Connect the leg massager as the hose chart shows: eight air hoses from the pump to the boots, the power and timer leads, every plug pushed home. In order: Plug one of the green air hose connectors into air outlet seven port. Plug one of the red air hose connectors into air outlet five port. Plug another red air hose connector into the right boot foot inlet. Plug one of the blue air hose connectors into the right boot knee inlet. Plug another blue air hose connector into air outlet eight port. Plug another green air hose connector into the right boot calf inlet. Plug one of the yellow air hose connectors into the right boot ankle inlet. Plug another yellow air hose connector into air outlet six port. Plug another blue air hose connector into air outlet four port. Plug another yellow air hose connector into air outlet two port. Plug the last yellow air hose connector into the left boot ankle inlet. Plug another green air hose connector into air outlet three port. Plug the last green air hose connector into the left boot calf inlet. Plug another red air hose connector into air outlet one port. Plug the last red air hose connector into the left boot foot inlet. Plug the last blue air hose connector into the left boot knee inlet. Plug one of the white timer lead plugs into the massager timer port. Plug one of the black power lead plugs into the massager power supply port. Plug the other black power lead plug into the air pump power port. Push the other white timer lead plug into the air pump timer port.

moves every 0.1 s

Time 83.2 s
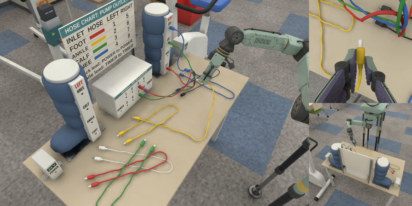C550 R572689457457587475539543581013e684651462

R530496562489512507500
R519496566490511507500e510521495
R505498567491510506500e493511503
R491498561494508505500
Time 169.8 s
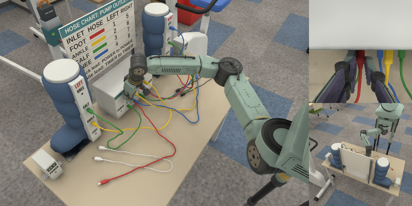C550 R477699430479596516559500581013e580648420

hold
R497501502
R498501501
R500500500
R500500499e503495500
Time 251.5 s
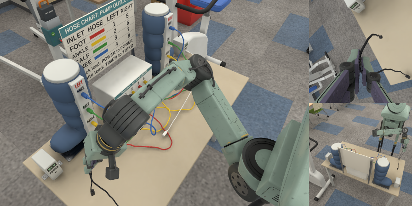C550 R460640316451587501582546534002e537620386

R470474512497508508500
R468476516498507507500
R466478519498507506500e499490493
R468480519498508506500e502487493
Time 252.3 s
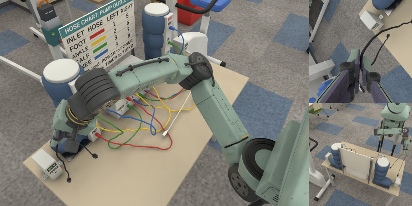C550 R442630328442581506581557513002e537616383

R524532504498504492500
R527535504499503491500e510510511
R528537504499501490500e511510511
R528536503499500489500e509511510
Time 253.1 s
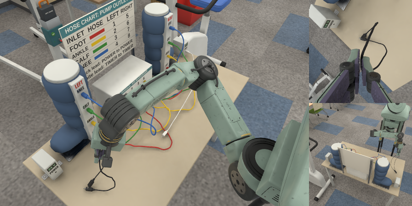C550 R465660331465594505594534507002e545627393

R528536503499500490500
R528536503500500490500
R527536503499500491500
R527536504499500491500e511515508
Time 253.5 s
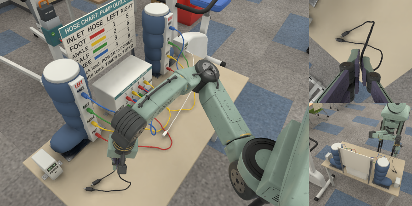C550 R477675333478598504597521507002e549634396

R527536504499500490500e511512507
R528537504499500490500
R528537503498500490500
R528536504498500491500
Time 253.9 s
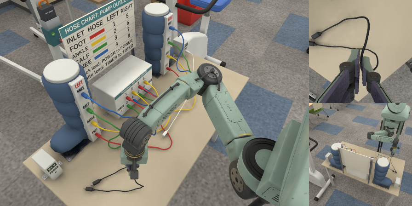C550 R489691334492600502599508507002e554641400

R528536503498500493500
R528537503499500495500
R528536504500500497500e522516507
R528536504e524516506
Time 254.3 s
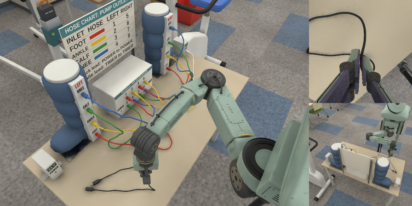C550 R500706336500600500600500507002e561649402

R529536503e527517506
R528534503
R523528502
R517522502
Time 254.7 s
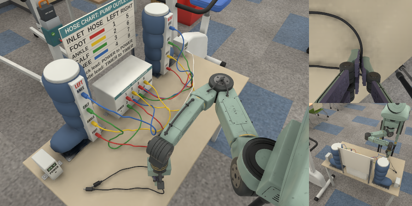C550 R512721337500600500600500507002e572656404

R510513501
R506507501
hold
hold
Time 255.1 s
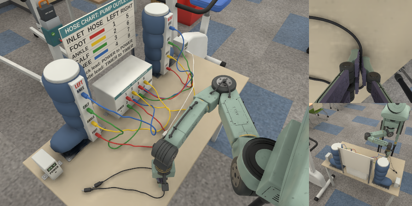C550 R515725337500600500600500507002e575658404

hold
R500500500500500500537
hold
hold
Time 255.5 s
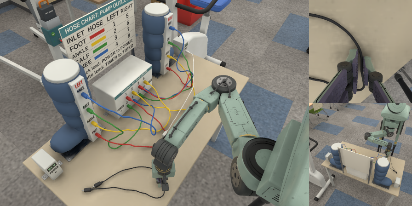C550 R515724337500600500600500507010e575658404

hold
hold
hold
hold
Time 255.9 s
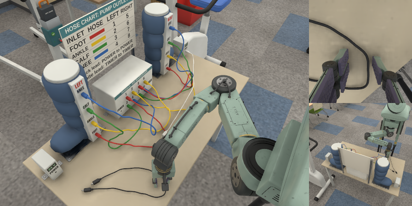C550 R515724337500600500600500507040e575658404

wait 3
R500499500
R500497500
R499491500
R498482500
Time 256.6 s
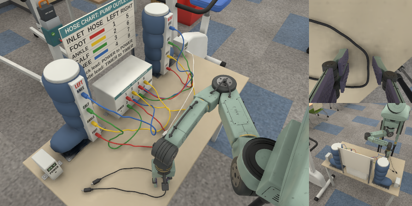C550 R515723337500600500600500507040e575657404

R493473499
R487467497e486480499
R483466497
R482470497
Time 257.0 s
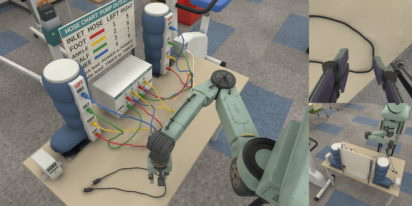C550 R510710336500600500600500507039e570650404

R486478498
R492487499
R497495499
hold
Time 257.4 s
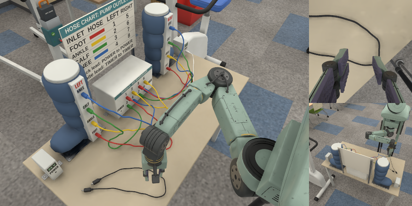C550 R506703336500600500600500507040e566647403

hold
hold
R499500500500500500487
R496499500500498500500
R488498499501491500500
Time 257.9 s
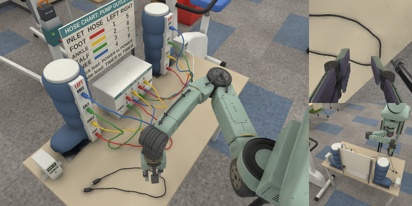C550 R505703336500600500600500509032e565647403

R478496497503483501500
R464494495505472501500
R452493494506463502500e456493487
R444492493506457504500e456495484
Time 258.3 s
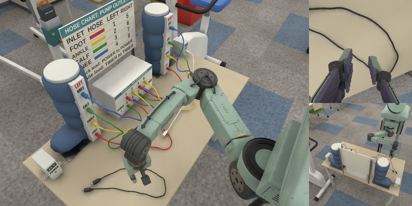C550 R488701334497600506586500551027e551645399

R442491492505454505500e462496484
R439490492505452506500e467498485
R440490494504453507500e474501487
R442491494503455508500e478507489
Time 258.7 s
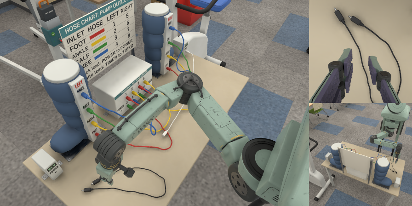C550 R463696331484599506534500594026e536644393

R446493495501457508500e483508491
R455503496500464507500
R468515498500474505500
R481525499500485504500
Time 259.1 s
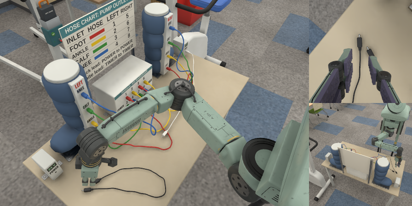C550 R446699329476597497488500599026e529649389

R491529499500494503500
R497524500
R500514501e502506503
R501506500499500500500e501501501
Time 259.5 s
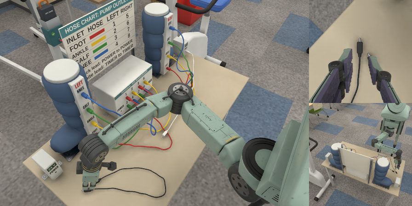C550 R445708329475597496485500599026e529655390

hold
R500500500500500500500
hold
R500500500500500500492
R496502499
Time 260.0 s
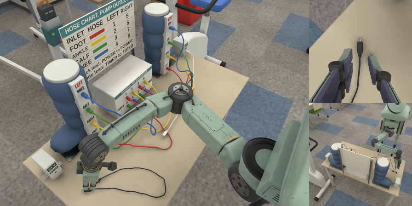C550 R445708329475597496485500599025e529655390

R492504499
R489510498501501501500
R489516498
R493522498
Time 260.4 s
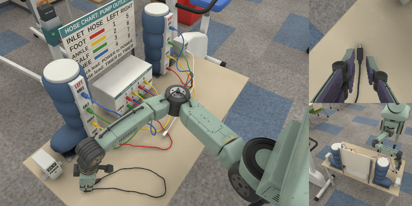C550 R441712328474597497486499599018e527657388

R497525500
R500524500e501511500
R500519500e502506501
R500513500
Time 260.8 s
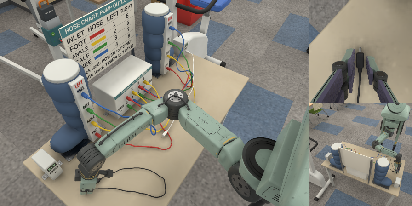C550 R440722328474597497486499599018e526662387

R501507500
R504502501
R507500501
R507500501
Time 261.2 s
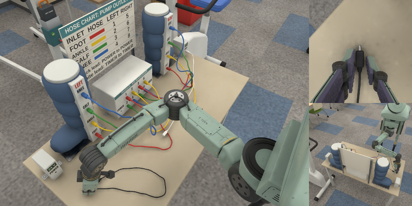C550 R442723328474596497486499599019e527663388

R506500501
hold
R501500500
hold
hold
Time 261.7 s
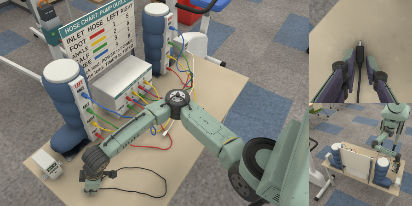C550 R443723329474596497486499599019e529663389

R500500500500500500488
hold
hold
hold
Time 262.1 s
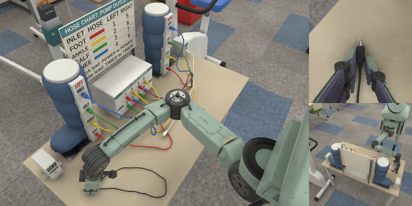C550 R443723329474596497486499599013e529663389

hold
hold
R500497500
R500493500
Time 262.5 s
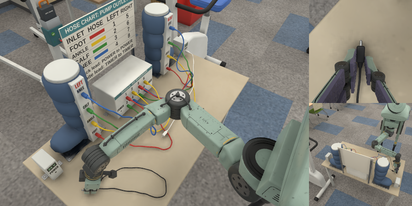C550 R443723329474596497486499599013e529663389

R498486500500502500500
R495479501500505500500
R487480503500512500500e489487493
R477488504500521501500e483490488
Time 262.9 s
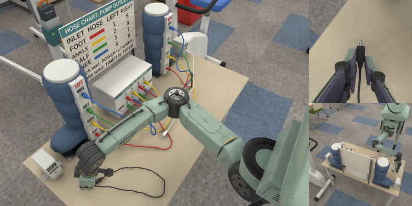C550 R439715330473596500499499600013e527659387

R467495506500529502500e476494481
R460499507500534502500e471497475
R459500509501534502500e469497471
R462501510502529503500e474498473
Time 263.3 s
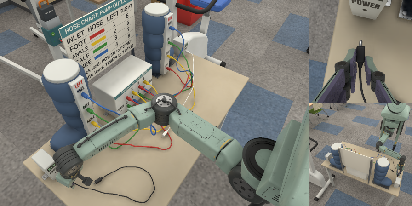C550 R423715333475596513544499590013e515657377

R470500509502521502500e481499478
R482499506501512502500e489499487
R493500502500505501500e496500495
R498500501500502501500
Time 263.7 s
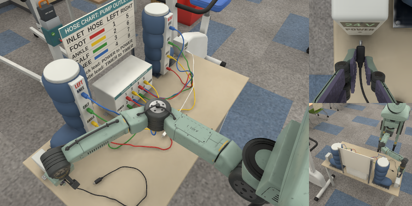C550 R416715335476595518558500581013e509657371

hold
hold
R499501500500499500500
R498501501
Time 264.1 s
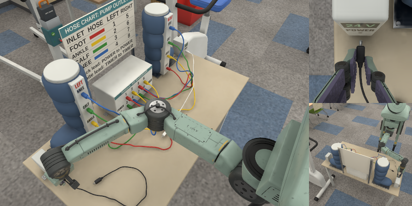C550 R416715335475595518558500581013e509657371

R496500502500499500500
R494500504500499500500
R492500506
R491500507
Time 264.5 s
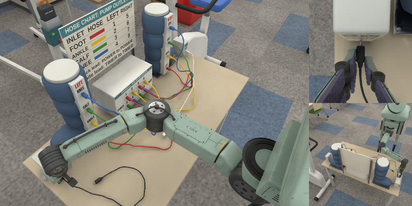C550 R413715337476595517557500582013e508657370

R492500506
R492500506
R492501506
R493501505
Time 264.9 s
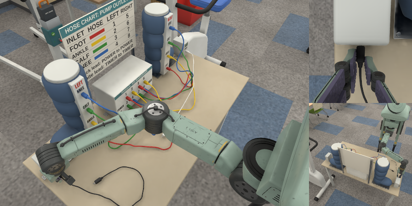C550 R412715338476596517557500582013e507657368

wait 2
R498501502
R499501501
R500501500
R501501500
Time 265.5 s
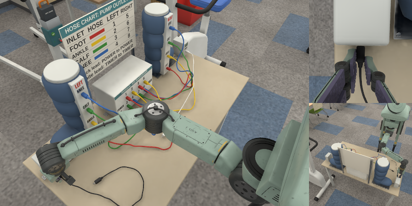C550 R412715338476595517557500582013e507657369

hold
R501500500
hold
hold
R501500499500500499514
